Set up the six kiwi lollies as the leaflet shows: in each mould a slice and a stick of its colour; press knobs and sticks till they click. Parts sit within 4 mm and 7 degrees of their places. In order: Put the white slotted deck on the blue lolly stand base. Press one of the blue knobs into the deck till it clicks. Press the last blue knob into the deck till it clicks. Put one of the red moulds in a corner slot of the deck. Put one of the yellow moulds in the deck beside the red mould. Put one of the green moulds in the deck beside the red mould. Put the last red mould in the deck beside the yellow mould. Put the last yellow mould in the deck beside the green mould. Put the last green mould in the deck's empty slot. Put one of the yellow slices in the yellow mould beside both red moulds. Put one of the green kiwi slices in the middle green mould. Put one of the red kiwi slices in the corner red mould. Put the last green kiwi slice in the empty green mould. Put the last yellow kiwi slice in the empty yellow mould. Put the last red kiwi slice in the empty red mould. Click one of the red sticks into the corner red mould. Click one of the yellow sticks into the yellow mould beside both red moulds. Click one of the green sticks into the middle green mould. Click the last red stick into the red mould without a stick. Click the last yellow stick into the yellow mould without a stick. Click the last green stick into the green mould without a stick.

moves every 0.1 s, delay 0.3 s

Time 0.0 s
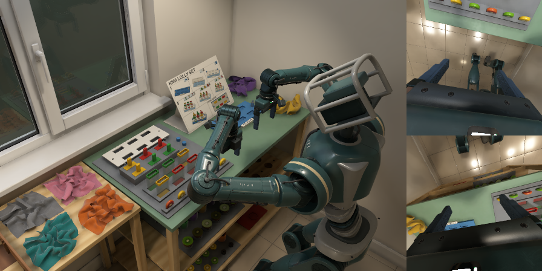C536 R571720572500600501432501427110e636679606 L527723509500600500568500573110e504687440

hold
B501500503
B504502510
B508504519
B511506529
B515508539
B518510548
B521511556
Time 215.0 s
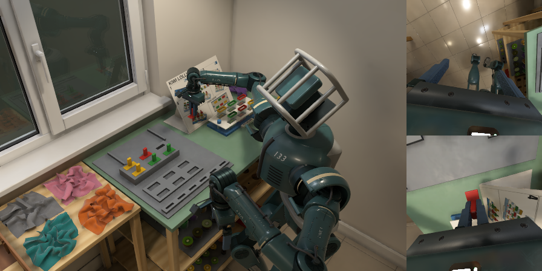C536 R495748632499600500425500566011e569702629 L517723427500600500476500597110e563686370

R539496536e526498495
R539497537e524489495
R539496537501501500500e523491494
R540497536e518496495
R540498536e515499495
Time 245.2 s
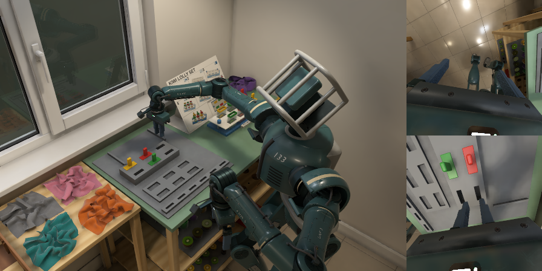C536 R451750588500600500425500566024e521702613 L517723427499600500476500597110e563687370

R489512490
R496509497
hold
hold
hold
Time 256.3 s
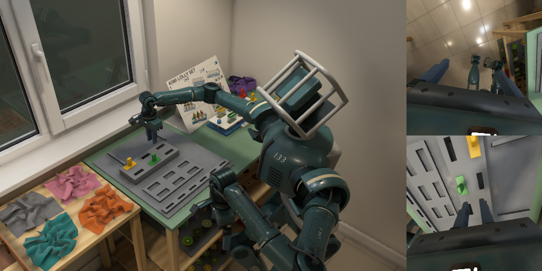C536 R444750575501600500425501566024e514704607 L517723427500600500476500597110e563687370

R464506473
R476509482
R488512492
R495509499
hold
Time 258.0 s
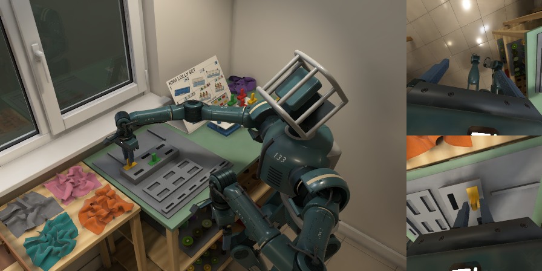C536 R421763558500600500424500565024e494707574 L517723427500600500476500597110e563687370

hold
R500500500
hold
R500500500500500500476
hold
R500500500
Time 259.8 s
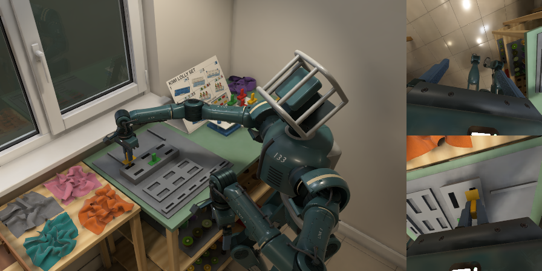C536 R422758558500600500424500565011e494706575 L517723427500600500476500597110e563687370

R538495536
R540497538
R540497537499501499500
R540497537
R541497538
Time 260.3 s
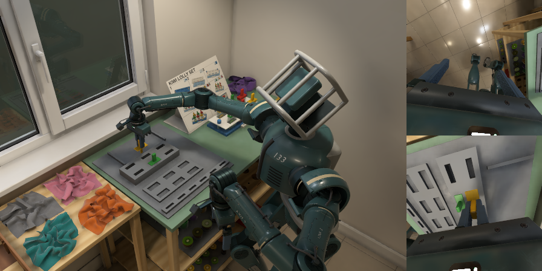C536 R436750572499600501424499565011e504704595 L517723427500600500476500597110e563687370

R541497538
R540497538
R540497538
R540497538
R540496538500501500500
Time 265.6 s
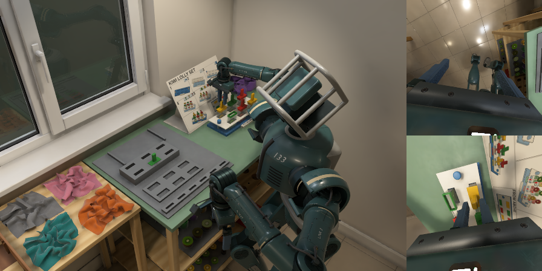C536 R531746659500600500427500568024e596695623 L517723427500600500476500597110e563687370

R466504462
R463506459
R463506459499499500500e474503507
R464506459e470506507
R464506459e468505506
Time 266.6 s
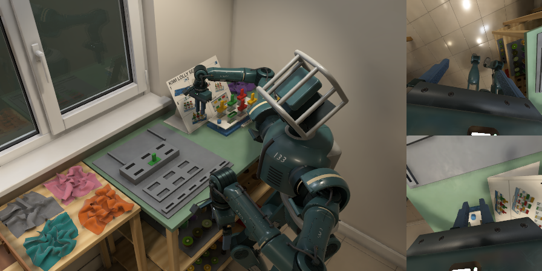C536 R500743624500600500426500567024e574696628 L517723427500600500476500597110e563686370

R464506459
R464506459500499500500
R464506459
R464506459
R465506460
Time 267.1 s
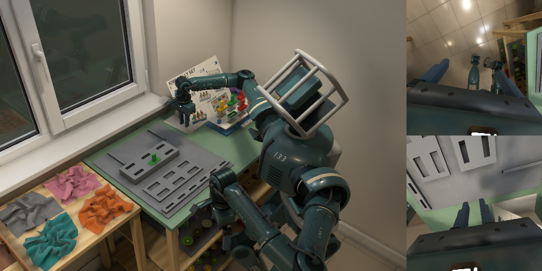C536 R481746602500600500425500567024e551698627 L517723427500600500476500597110e563686370

R465506459
R465506460500499500500
R466506462
R470507467
R480511477
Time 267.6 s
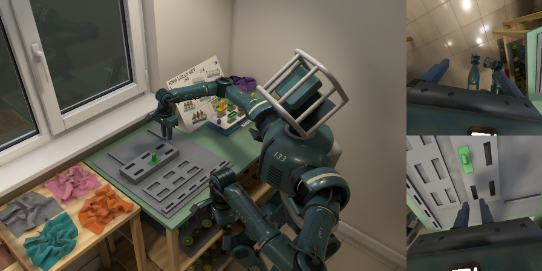C536 R461750581500600500425500566024e526703616 L517723427499600500476500597110e563686370

R490513489
R497509497
hold
R500500500
hold
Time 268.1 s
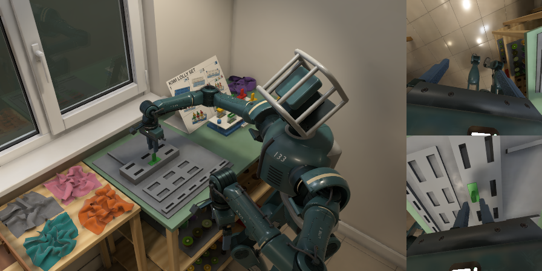C536 R448754566501600500424500565024e512706604 L517723427500600500476500597110e563686370

hold
R501510500
R501520499
R500525499
R500525500
R500521500
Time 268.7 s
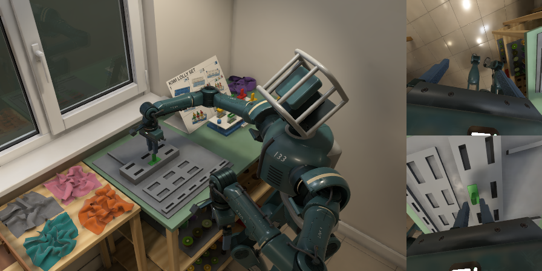C536 R448757566500600500424500565024e512707604 L517723427500600500476500597110e563686370

R500516500
R500508500
hold
R500500500
R500500500500500500476
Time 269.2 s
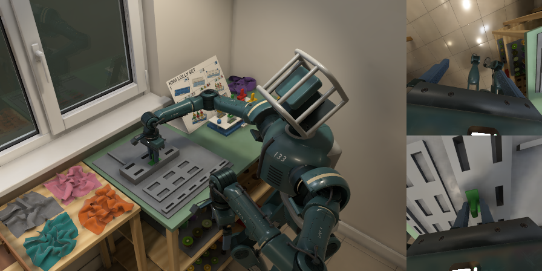C536 R448768566500600500424500565024e512711604 L517723427500600500476500597110e563686370

hold
hold
hold
hold
hold
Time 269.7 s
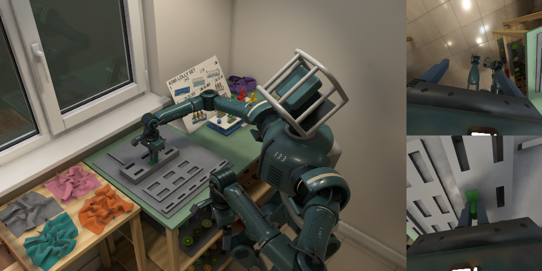C536 R448769566500600500424500565011e512711604 L517723427500600500476500597110e563686370

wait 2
R500487500
R500474500
R501466500
R503466503
R512473511
R523482520
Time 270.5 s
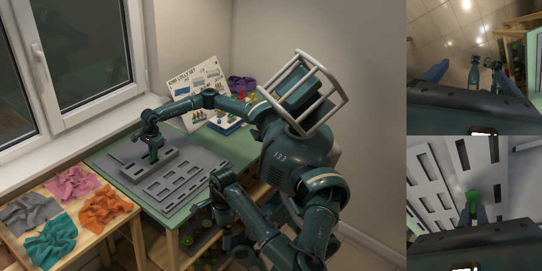C536 R448762565500600500424500565011e512709604 L517723427500600500476500597110e563686370

R533489528
R539494533
R541496536500501500500
R542496536
R542496536
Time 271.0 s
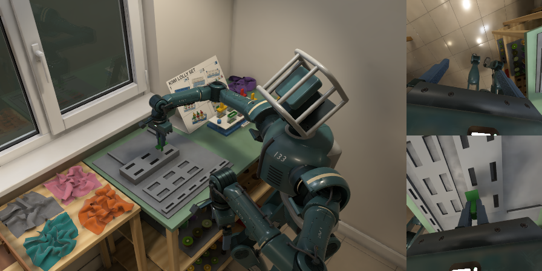C536 R459751575500600500424499565011e520705612 L517723427500600500476500597110e563686370

R542496536e550490518
R541496535e551491515
R541496536e551492510
R541495536
R542496536500501499500
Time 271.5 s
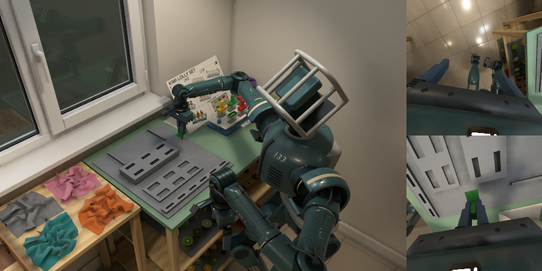C536 R482749594499600500425499566011e546699626 L517723427500600500476500597110e563687370

R542496536
R541496536500501500500
R541496536e549495491
R542496536e545499489
R542495535e542499487
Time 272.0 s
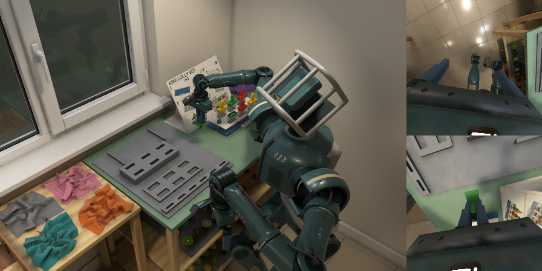C536 R504747613500600500425500567011e575694628 L517723427500600500476500597110e563687370

R541495535e537498486
R541496536500501499500e534499485
R541496536e530499485
R539497534e526501486
R534498530501501500500
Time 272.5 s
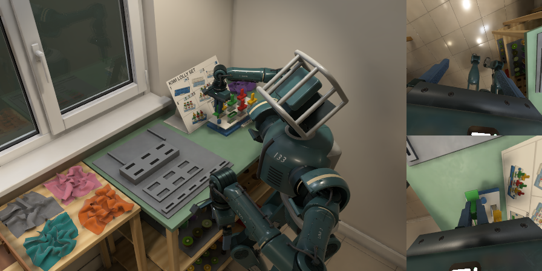C536 R527744632500600500426500567011e599693622 L517723427500600500476500597110e563687370

R523505520
R512510510
R504508504
hold
hold
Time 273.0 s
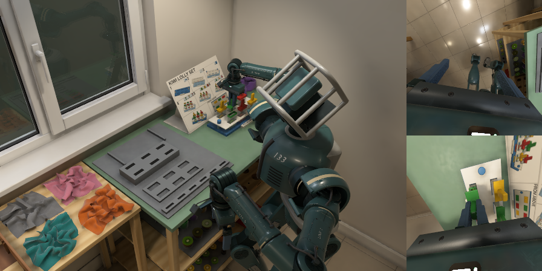C536 R543745647500600500427500568011e611693615 L517723427499600500476500597110e563687370

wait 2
R500506499
R500512499
R500515500
R500515500
R500515500
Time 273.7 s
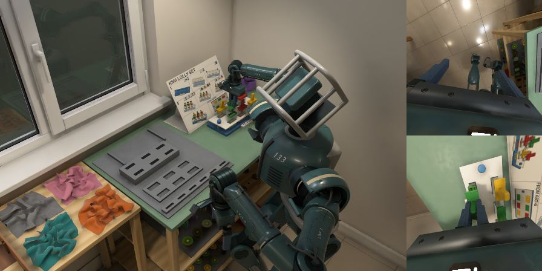C536 R544747647500600500427500568011e611693615 L517723427500600500476500597110e563687370

R500516500e501507500
R500516500e499507501
R500515500e501506500
R500510500
hold
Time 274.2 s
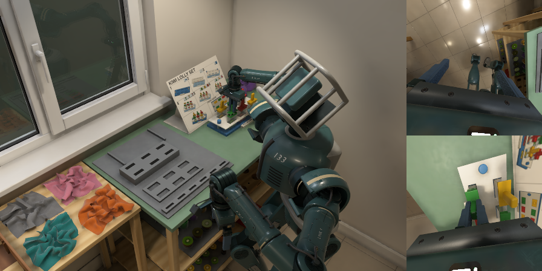C536 R544754647500600500427500568011e611695615 L517723426500600500476500597110e563687370

hold
hold
R500504500
R500502500499500500513
hold
hold
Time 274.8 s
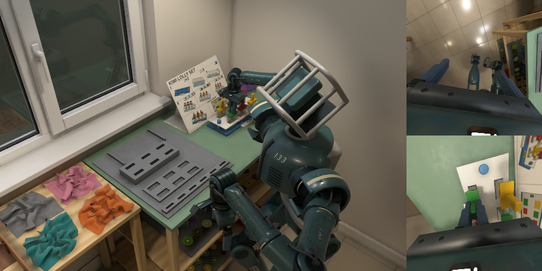C536 R544757647500600501427500568011e611697615 L517723426499600500476500597110e563687370

R500500500
hold
hold
Re499492500
Re498477499
R500501500e494466499
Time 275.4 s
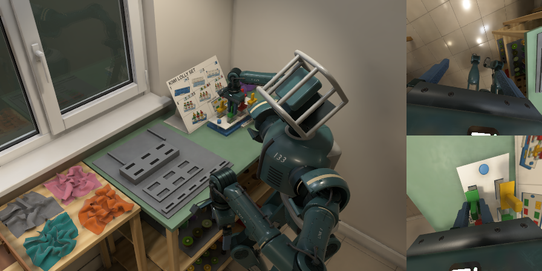C536 R544757647500600500427500568024e611696615 L517723427500600500476500597110e563687370

Re492463498
Re488464498
Re487466497
Re485467496
Re483468496
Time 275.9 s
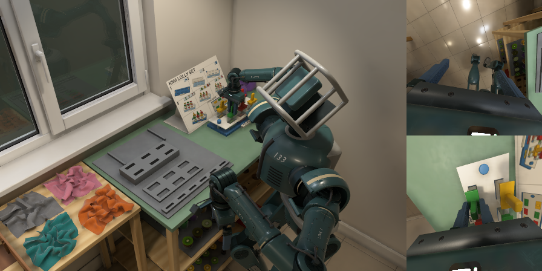C536 R544757647500600500427500568024e609684615 L517723427499600500476500597110e563687370

Re481470496
Re479472495
R501501500e478474495
Re477476495
Re476478495
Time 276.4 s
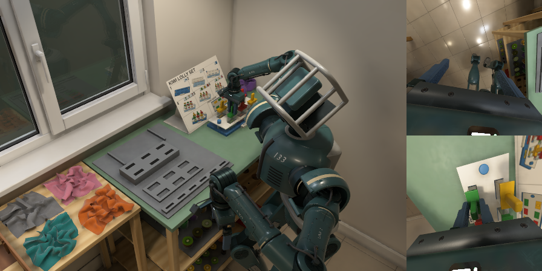C536 R544757647500600500427500568024e600667613 L517723427499600500476500597110e563687370

R500502500e475481494
Re475483494
Re475485495
R501502500e475486495
Re475488495
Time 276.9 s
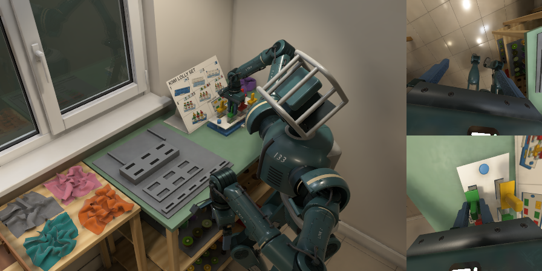C536 R544756647500600500427500568024e588654610 L517723427500600500476500597110e563687370

Re475490495
R501502500500500499500e475492495
Re476494495
Re477495495
R501502500500500500500e477496495
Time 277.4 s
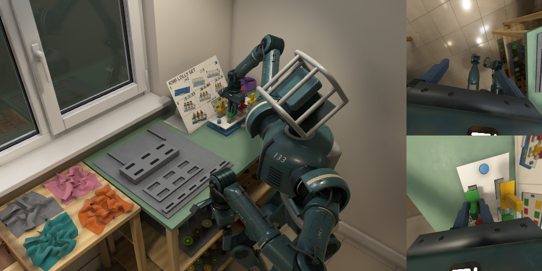C536 R544756647499600500427500568024e575647607 L517723427500600500476500597110e563687370

Re477497495
Re477498496
Re477499496
Re477500496
R501502500e478501496
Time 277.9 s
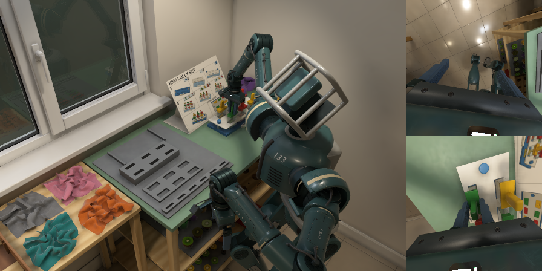C536 R544756647499600500427499568024e563644604 L517723427500600500476500597110e563687370

Re478502496
Re478503496
R500500500e479503495
R500489500e487496490
R500477500e494490485
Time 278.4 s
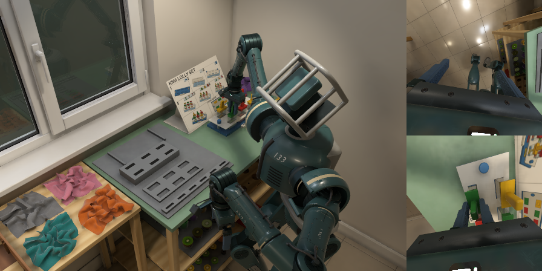C536 R544756647499600500427499568024e551643601 L517723427500600500476500597110e563687370

R501477499500500499500e489492485
R502486500e479500488
R502492501e472506490
R505493497497501499500e455517488
R506492495497502499500e438532486
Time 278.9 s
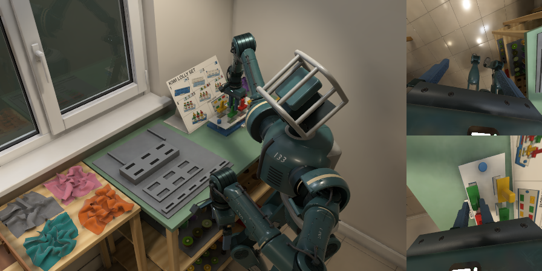C536 R544749647500600500427500568024e544641595 L517723427499600500476500597110e563687370

R500491501500500500500e434546486
R497491506503498502500e455538490
R498491505e481519495
R501491502e495505498
R511490504e506496504
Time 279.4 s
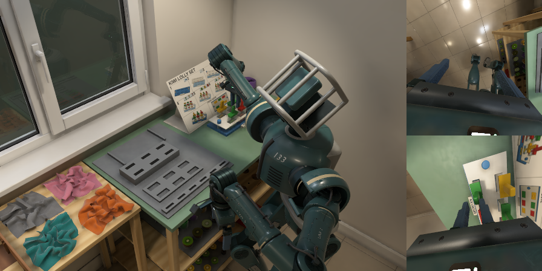C536 R546745646501600498428502569024e518653588 L517723427500600500476500597110e563687370

R526488510
R540489514
R546491517e533488525
R545493517e541483523
R541494515e541484519
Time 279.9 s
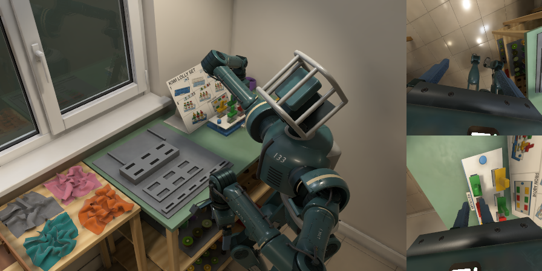C536 R550739649500600500427500568024e516657589 L517723427500600500476500597110e563687370

R533495512500500499500e532490514
R523497508e522494509
R512498505
R505499502
hold
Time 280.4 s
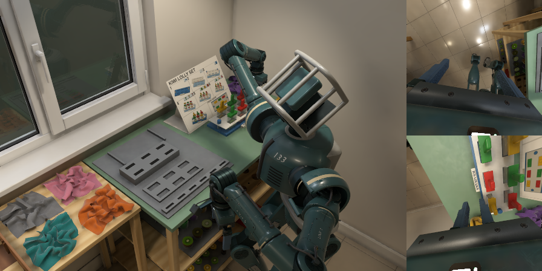C536 R572735658499600500427500568024e535650600 L517723427500600500476500597110e563687370

hold
hold
hold
hold
hold
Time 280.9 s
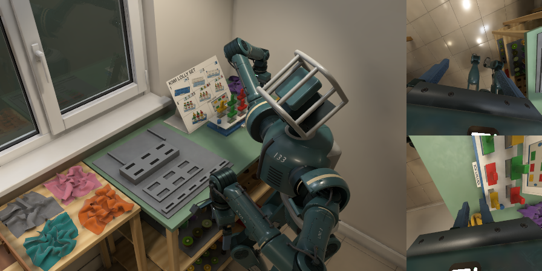C536 R576735659500600500427500568024e538650602 L517723427500600500476500597110e563687370

hold
hold
hold
hold
hold
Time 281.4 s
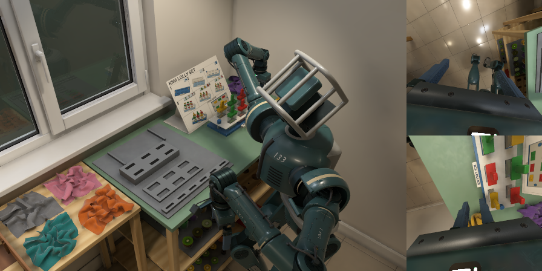C536 R576735659500600500427500568024e538650602 L517723427500600500476500597110e563687370

done
